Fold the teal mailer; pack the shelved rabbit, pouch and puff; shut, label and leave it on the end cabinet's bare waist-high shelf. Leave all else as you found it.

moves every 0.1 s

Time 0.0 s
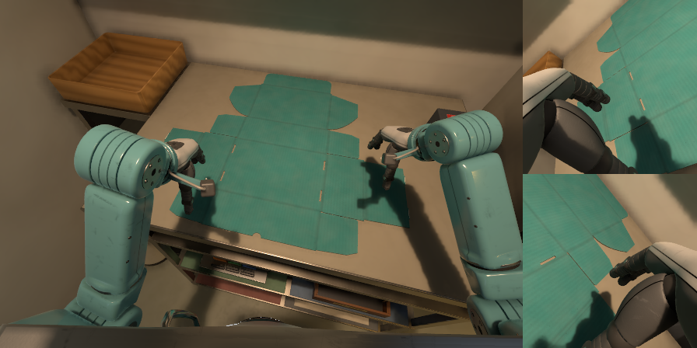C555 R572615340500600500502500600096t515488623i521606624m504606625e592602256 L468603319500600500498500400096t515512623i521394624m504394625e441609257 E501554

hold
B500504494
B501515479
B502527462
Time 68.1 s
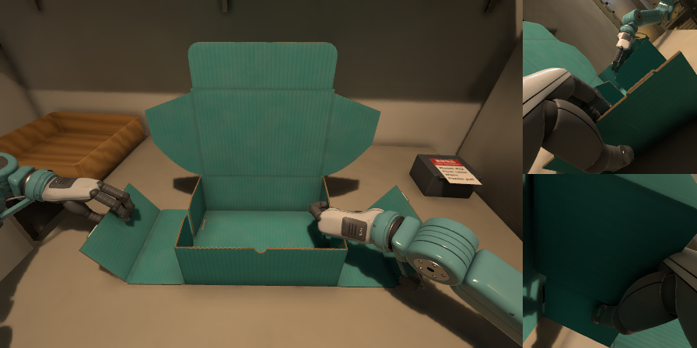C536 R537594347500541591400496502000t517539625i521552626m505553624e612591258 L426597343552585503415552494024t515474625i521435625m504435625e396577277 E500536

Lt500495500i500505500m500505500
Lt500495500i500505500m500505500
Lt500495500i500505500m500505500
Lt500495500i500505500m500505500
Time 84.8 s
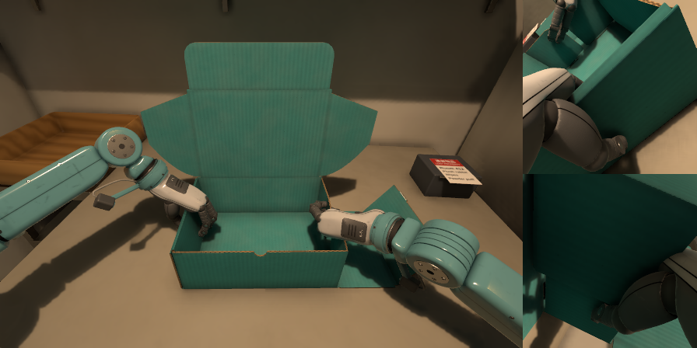C536 R537593346501540592400497502000t517540625i522551625m504553624e612592257 L465603341500600500400500499012t516463622i520437625m504436625e402565287 E500536

hold
hold
hold
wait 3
Li500519493m500510496
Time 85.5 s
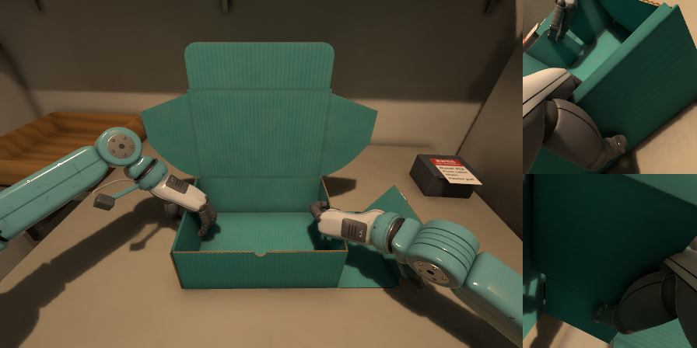C536 R537593346501540592400497502000t517540625i522551625m504553624e612591257 L465603341500600500400500499010t516462622i520437625m505437625e402565287 E500536

hold
hold
hold
L501505500t502484494i499515494m500508497
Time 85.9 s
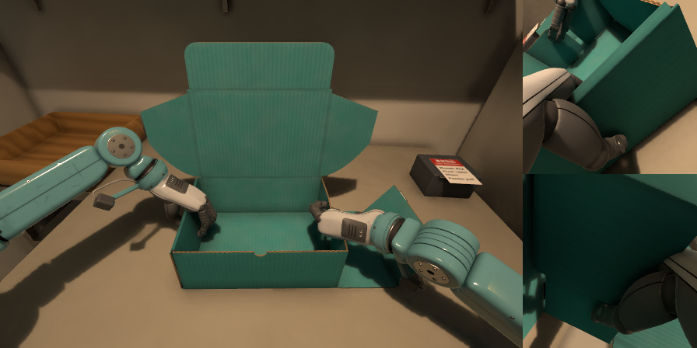C536 R537593346501540592400497502000t517540625i522551625m504553624e612591257 L465603341500600501400500499010t516462622i522438625m505437625e402565286 E500536

L500509500t501488496i499512495m500507497
L500514500t501491497i499510496m500506497
L500518500t501493498i499508497m500504498
L500520499t501494499i499505499m500501500
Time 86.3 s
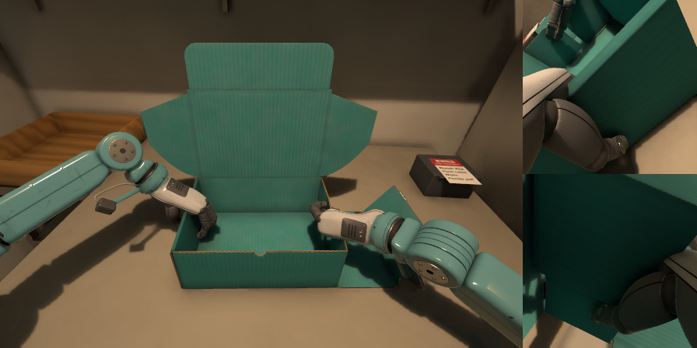C536 R537593347501540592400497502000t517540625i522551625m504553624e612592258 L465605341501600501400501499008t516463622i521441623m505440623e402566286 E500536

L500520499t500493498
L499522499t500493498i499503499
L499523499t500491498i500504499m500502500
L499523499t500492498
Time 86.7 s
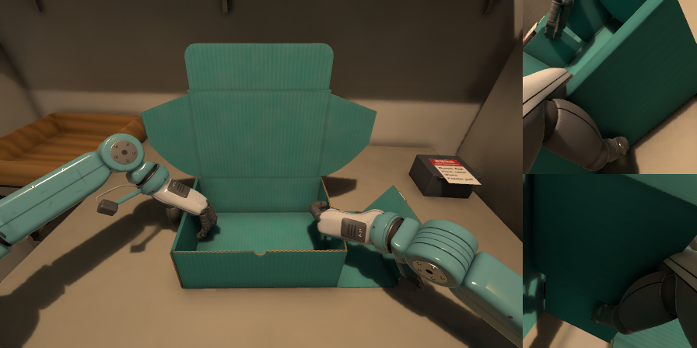C536 R537593347501540592400497503000t517540625i522551625m504553624e612592258 L465606342500600501400500499007t516464623i521443623m505441623e402567287 E500536

hold
hold
L499522499
L499520499t501489496i500503499
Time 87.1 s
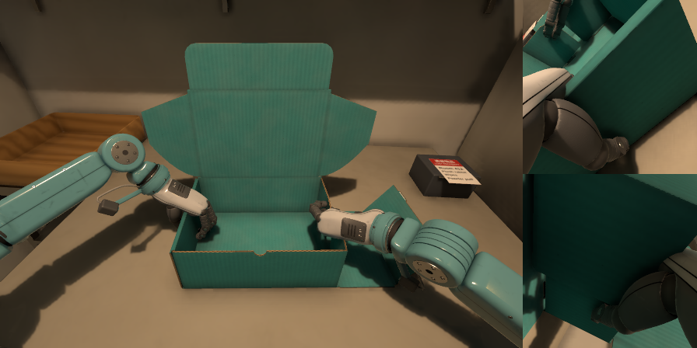C536 R537593347501540592400497503000t517540625i522551625m504553624e612592258 L465606342499600501400500499007t516465623i521444623m505442623e402567287 E500536

L498509499t502479491i499509496m500504498
L498498499t503474488i499513494m500506497
L499491500t503474488i499514494m500507498
L500486500i500516494
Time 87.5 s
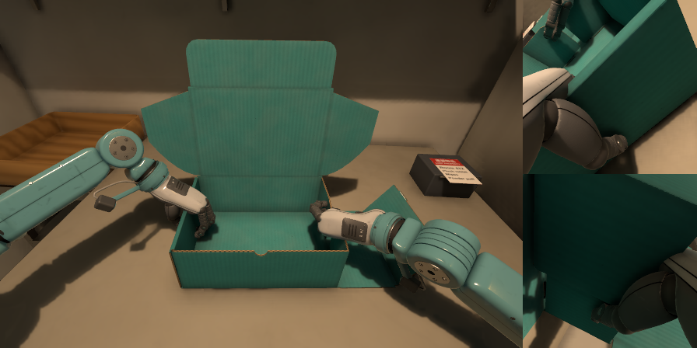C536 R537593346501540592400497502000t517540625i521551625m504553624e612592257 L465603340498600500400498499004t515463622i520444623m504443623e402566286 E500536

L500488501t504474488m500507497
L499493501t504472487i499517493m500508497
L498496501t503470486
hold
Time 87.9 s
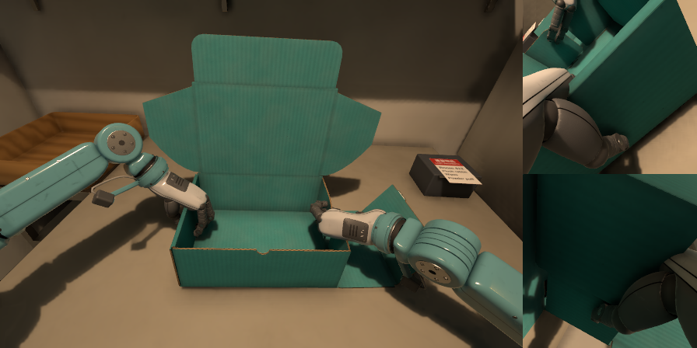C536 R537593346500540592400496501000t517540625i521552625m504552624e613591257 L465601340497600501400497499003t517463623i524445624m504444624e402565287 E500536

hold
L498498502
Li496518491m501508496
hold
L498500502t502474488i496516492
L498507501t501478491i496513494m500506498
L498514501t500481493i497511495m500504498
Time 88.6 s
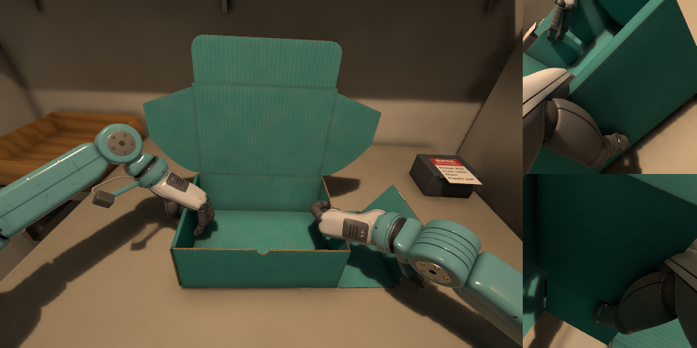C536 R537593346499540592400496501000t517540625i521551625m504552624e613591257 L465602341498600501400498499004t516463623i522444624m505444624e402565287 E500536

L498517501499500498500t501484494i498510496
L499517501t501485495i498509497
L500516501t501487496i499509497m500503499
L500519501t501487496i500507498
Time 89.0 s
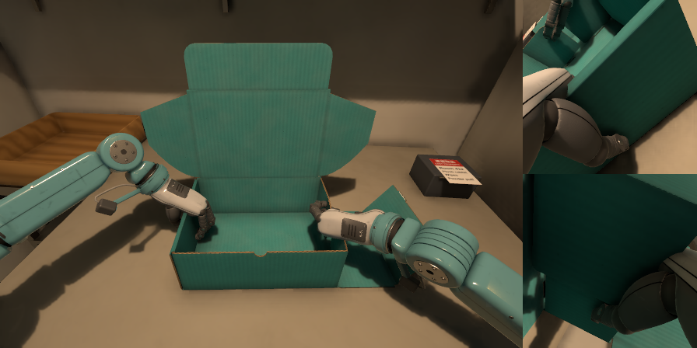C536 R537593347501540592400497502000t517540625i521551625m504553624e612592258 L465606341500600501400500499004t516463624i520444624m505444624e402567286 E500536

L499521501t501487496i500506498
L499523501t500488496
L499524501i499505498
L499525501e500506497
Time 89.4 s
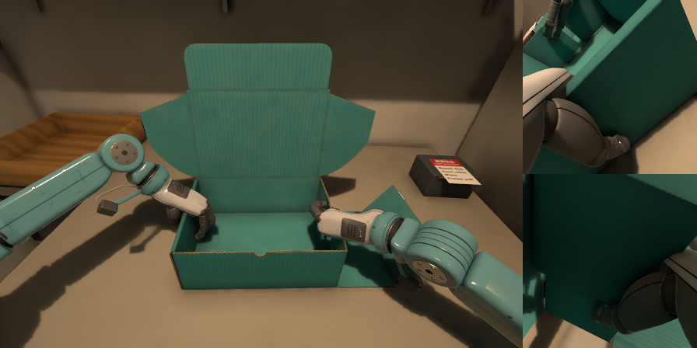C536 R537593347501540592400497502000t517540625i521551625m504553624e612592258 L465606342500600501400500499005t516464624i521445624m505444624e402568287 E500536

L499526501
L498527501
L498528500t500488496m500501500
R500502503500500500500 L500502503500500500500
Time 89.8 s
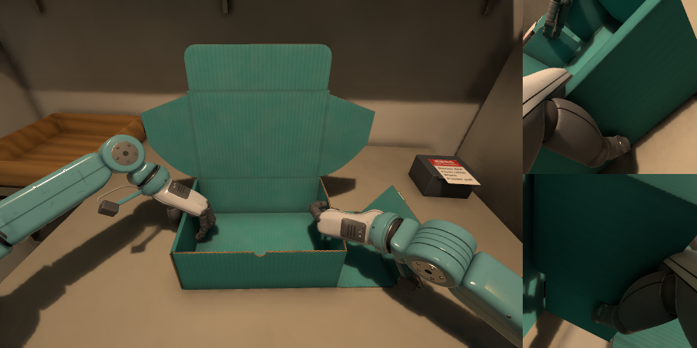C536 R537594347501540592400497502000t517540625i521551625m504553625e612592258 L465606342500600502400500499005t517465624i520445624m505445624e402567287 E500536

hold
hold
hold
Lt500487496m500503499
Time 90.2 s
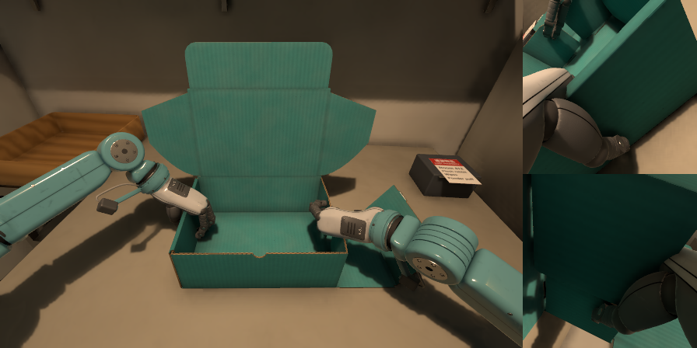C536 R537593347502542591400497503000t517540625i521551625m504553624e611591258 L465606342499600502400499499005t516464624i520445624m505444624e402566286 E500536

Lt501484494i500508497m500504498
L500502499499500499500t502474489i500514494m500507497
L499500497498501498500t503469486i499518492m500509496
L499494497t504469485
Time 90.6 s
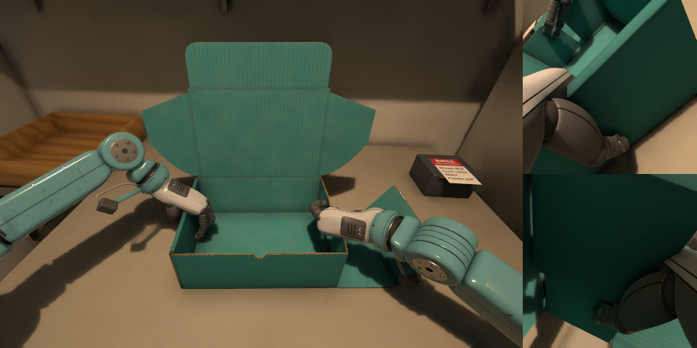C536 R537593347501541591400497503000t517540625i521551625m504553624e612591258 L465606341499600501400499499004t516464624i521445624m504444624e402566286 E500536

L499489499t504469485m500509496
L500489501i499518491
R501503501501500500500 L500494501t504468484
L500497500
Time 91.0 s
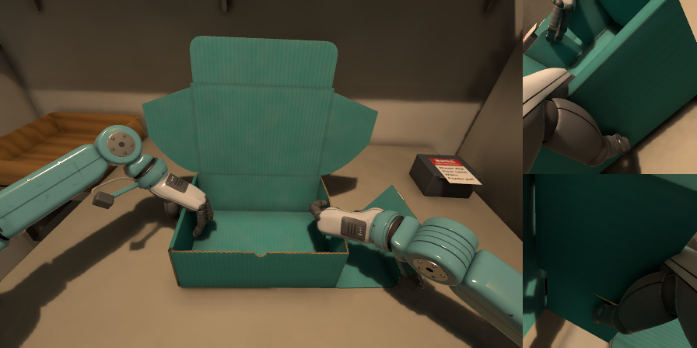C536 R537593347501541591400497502000t517540625i521551625m504553624e612591258 L465602341499600500400499500003t517465624i524447624m503446624e402565287 E500536

L500496500
L500497500
hold
hold
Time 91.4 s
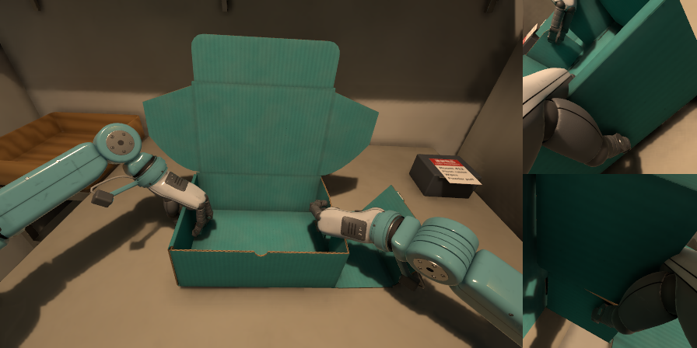C536 R537593347501541591400496502000t517540625i521551625m504552624e612591258 L465602341498600501400498499003t517465624i525447624m503446624e401565287 E500536

L500508500t502472488i495513494m501505497
L500516500t501476490i495511495m501504498
L500519499t501479492i496510496m501503498
L500517500t502481493i498509496
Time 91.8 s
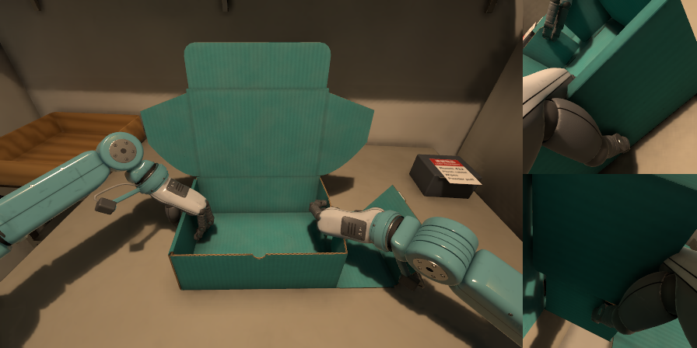C536 R537593347501541591400497503000t517540625i521551625m504553624e612591258 L465606341500600500400500499004t516464624i522446624m504445624e402567286 E500536

L500517500t502483494i499508497
L500520500t500484494i499506497m500502499
L500522500t500484495
L499524499t500484495i499505498
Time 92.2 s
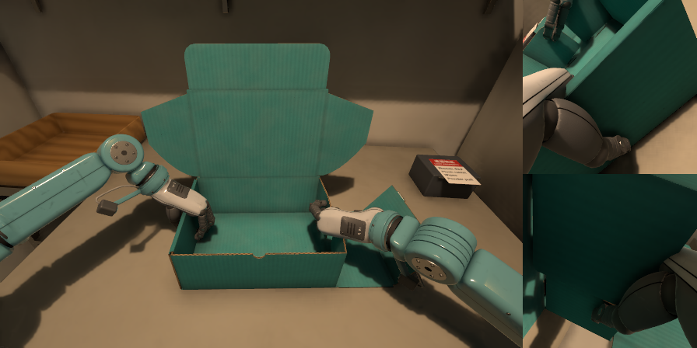C536 R537593348501541591400497503000t517540625i521551625m504553624e612592259 L465606342501600501400501499004t516466624i521447624m504446624e402568287 E500536

L499526499t500484495
L499527500t500484495m500501500
L499528500i500504499
R500502503500500500500 L500501503500500500500
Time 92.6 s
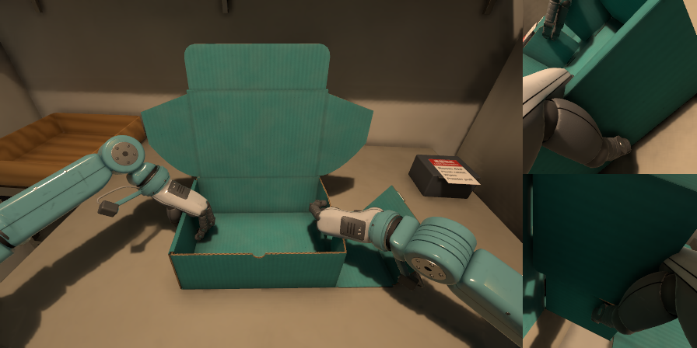C536 R537593348501541591400497503000t517540625i521551625m504553624e611592259 L465607342501600501400501499005t516466625i521447624m504446624e402568287 E500536

Lt500484495
Lm500502499
R501501500
Lt501486495i499506497
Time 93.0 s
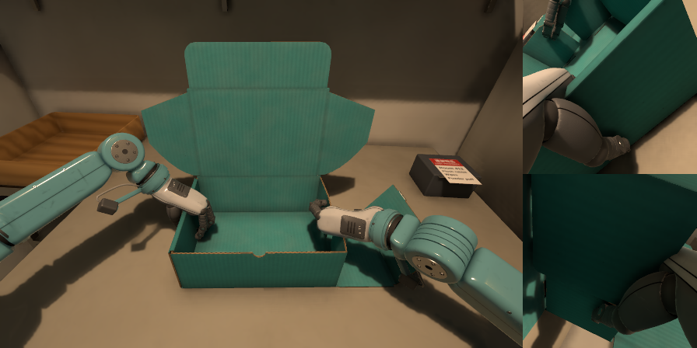C536 R537593347502542591400497503000t517540625i521551625m504553624e611591258 L465606342500600501400500499005t516465624i521446625m504445624e402567286 E500536

L500503500t500493498i500503499m500501499
L500502500t500499500i501500500m500500501
L500501500t500501500i500499500m500499500
Lt500501500i500498500m500498500
L500500500t500501500i500497500m500497500
L499499500t500502499i500497500m500497500
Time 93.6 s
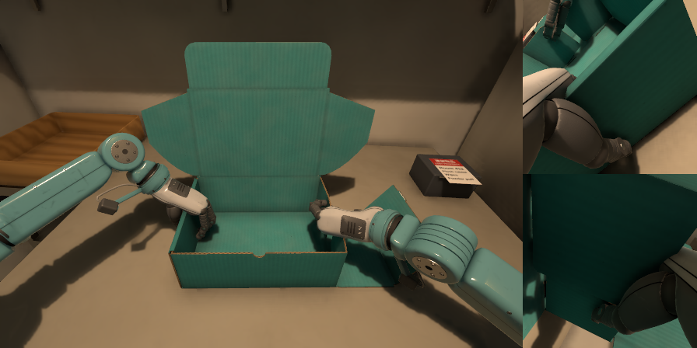C536 R537593347502542591400497503000t517540625i521551625m504553624e611591258 L465606342500600501400500499010t516468625i521444625m504443624e402567286 E500536

L499499500t500508499i500491500m500491500
L500499500t500510499i500488500m500488500
L500499500t499507500i500489501
L500498500m500494501
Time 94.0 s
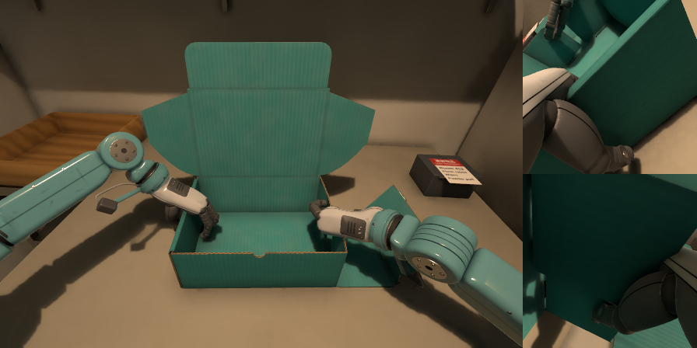C536 R537593347502542591400497503000t517540625i521551625m504553624e612591258 L465605342500600501400500499030t516477624i521432625m504432625e402567286 E500536

hold
hold
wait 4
L500500499
hold
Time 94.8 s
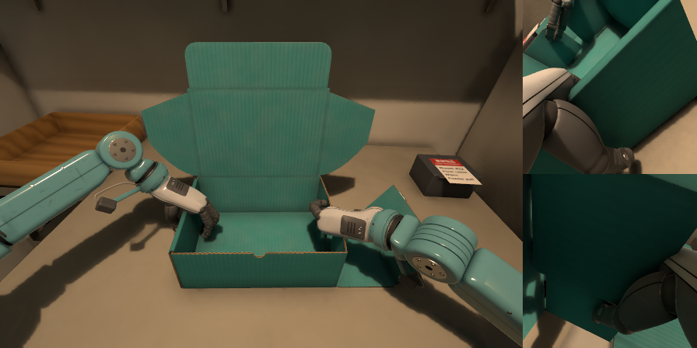C536 R537593347502542591400497503000t517540625i521551625m504553624e612591258 L465605341501600501400501499033t515477624i521430626m504429625e402567286 E500536

hold
hold
Rt502518493i499489495m500496498 L500496500t500505500i500495500m500495500
R500500501t500499500i500499500m500499500 L500492500t500511500i500489500m500489500
Ri500501500m500501500 L501490500t500515500i500484500m500484500
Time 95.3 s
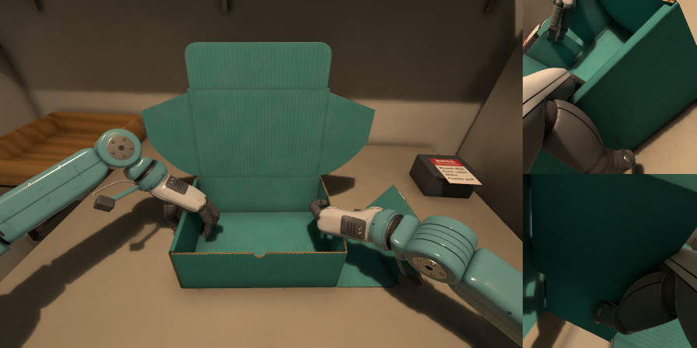C536 R537593347502542591400497503000t517539625i522552625m504553624e612591258 L465604341501600501400501499038t515480624i521427626m504427626e402566286 E500536

R500499500t500499500i500502500m500502500 L501489500t500518500i500483500m500483500
Rt500500499i500503500m500503500 L500483499499499500500t500518500i500482500m500482500
R500499500t500499500i500503500m500503500 L500475496499498500500t501516500i500483499m500482500
R500498500t499492499i499509499m500508500 L502463494500496500500t500514498i500487498m500486499
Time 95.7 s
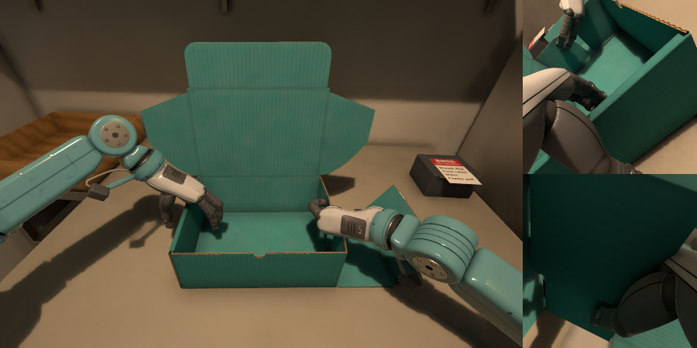C536 R537593347502541591400497503003t517537625i522554625m504555624e611591258 L465597341501600500400501498081t515501625i521404626m504405626e401563287 E500536

R500498500500500500500t499487500i499514500m500514501 L505456493499494501500e496478503
R500496499496500500500t499484500i500518500m500518501 L518463495499493501500
R500493497492499500500t499485500i500516501m500516501 L532476498499492500500
R500486495488499500500i500510500m500509500 L543488501500492500500i500499500
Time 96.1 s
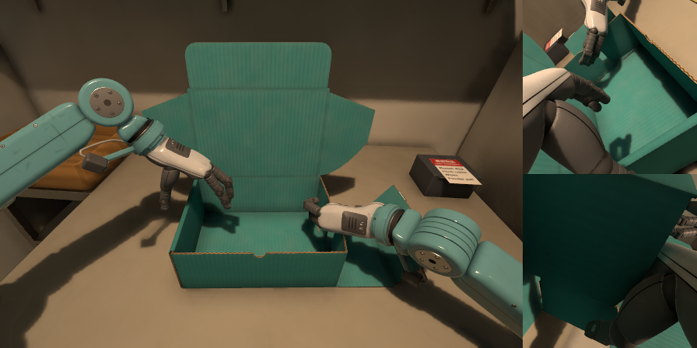C536 R537592347501545590400497503033t516523625i521570625m504572625e612589260 L471582338500600500401500489096t515512623i522395624m504394625e403556290 E500536

R500478493484499501500 L546498502500492500500
R500474492482498501500 L536516501500494500500
R502475493482498501500 L522532501500496499500
R508480495482498502500 L510546500500498499500
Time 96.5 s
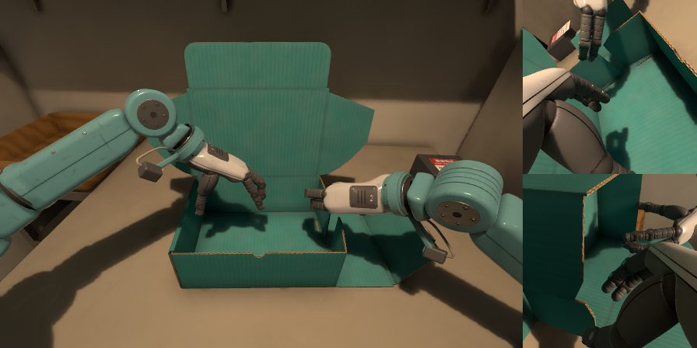C536 R537582343499566575400496501046t515516624i521577625m504578625e612580269 L487586339500600499402499479096t515512623i522394624m504394625e411559294 E500536

R515485497482498503500 L503551500
R522489498482498504500 L500550500e497521492
R525490499482498505500 L499544500
R526491500483498506500 L499533500
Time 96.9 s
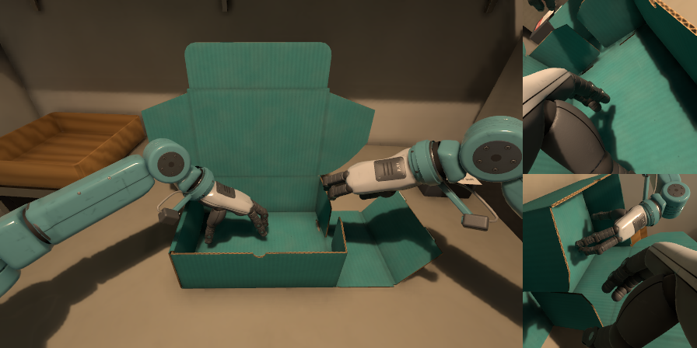C536 R546577341492583555400491500047t515516624i521577625m504578625e615573272 L488607339500600499402500478096t515512623i522394624m504394625e411568291 E500536

R526492500483498506500 L500523500
R526492501483498506500 L500516500m500499501
R527495502483498506500 L499517500
R531500503485498508500 L498517500t501500501m500497502
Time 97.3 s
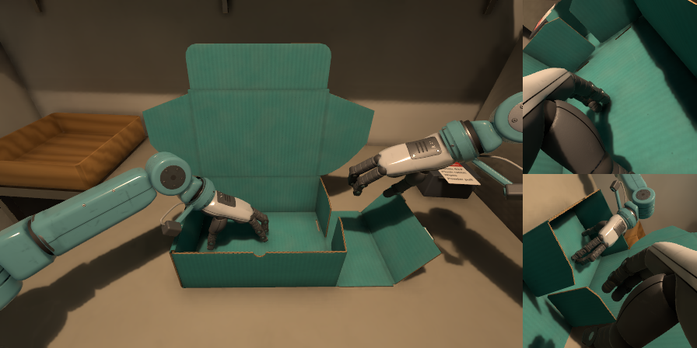C536 R555575341484592536401483500047t515516624i521577625m504578625e615569274 L489610340503600501403503478096t515513622i522394624m505396624e411571290 E500536

R536505503487499511500 L498517499m499496502
R540510503489499514500 Lm499495502
R542512504490499515500 Lt500498500m499494501
R542513505490499515500 Lm499493501
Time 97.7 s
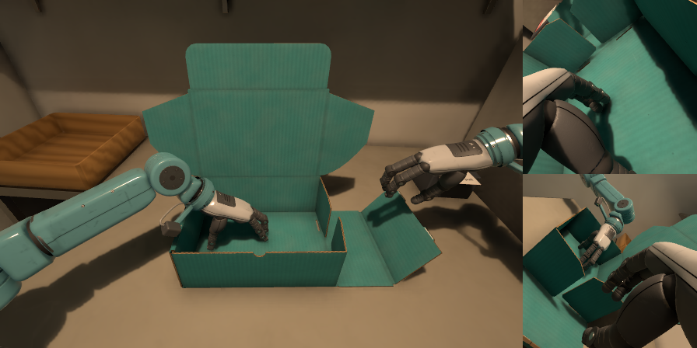C536 R570577340467593518406466502047t515516624i521577625m504578625e617570272 L489610340503600502403504478096t515513622i522394624m505397625e411571290 E500536

R540512505490499514500 Lm498493501
R532511504492499511500 Lt501497501m498492501
R522510503495499507500 Lt501497501m498492501
R505518503497499504500 Lt501496501
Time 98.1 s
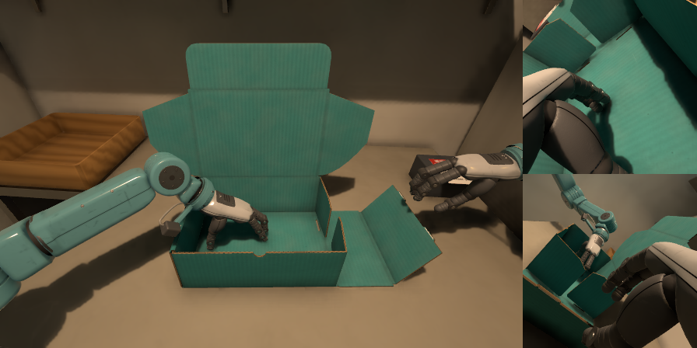C536 R585581341448585506415448506047t515516624i521577625m504578625e615569275 L489610340503600502403504478096t515513622i522394624m505396625e410571290 E500536

R489526503 Lt501495501m498491500
R483530502 Lt501495501m498491500
R484528502 Lt501495501m497491500
R486524502 Lm497491500
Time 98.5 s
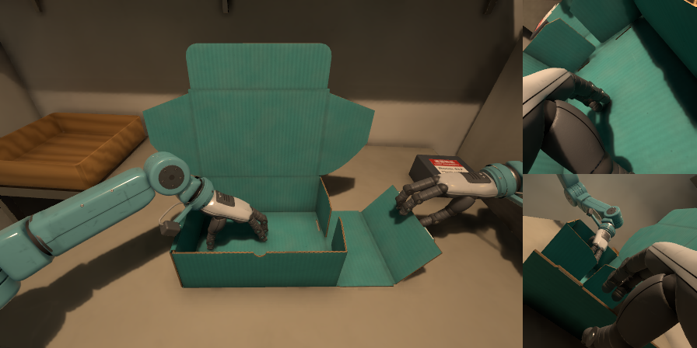C536 R580592341447585505416447506047t515516624i521577625m504578625e613575274 L489610340503600502402503478096t515511622i522394624m505395625e411571290 E500536

R489519502 Lm497491500
R495512502 Lm497491500
Lt502495501
Lm498495500
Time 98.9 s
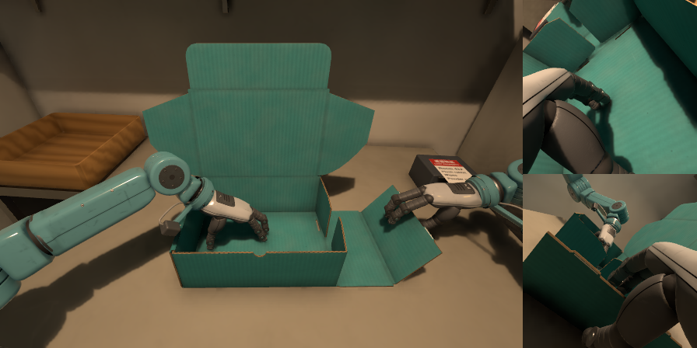C536 R577597341447585505416447506047t515516624i521577625m504578625e612578273 L489610340503600502402503478096t515512622i522394624m503389626e411571290 E500536

R500501502 Lm499498500
Lm499500500
Lm499501500
Rt500502500m500499500 Lt501495501m500502500
Rt500507500i500495500m500495500 Lm500503501
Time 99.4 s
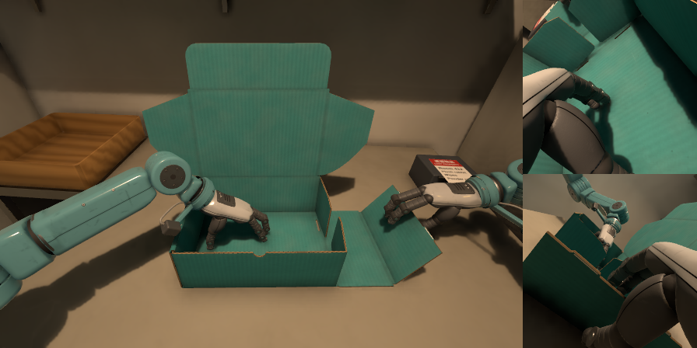C536 R577597340447585505416447506047t515516624i521577625m504578625e612578273 L489610340502600501402502478096t515512622i522394624m503388624e411571290 E500536

Rt500506500 Lm500504501
Rt500505500i500495500m500495500 Lm500505502
Rt500504500i500495500m500495500 Lm500506502
Rt500504500i500495500m500495500 Lm500507503
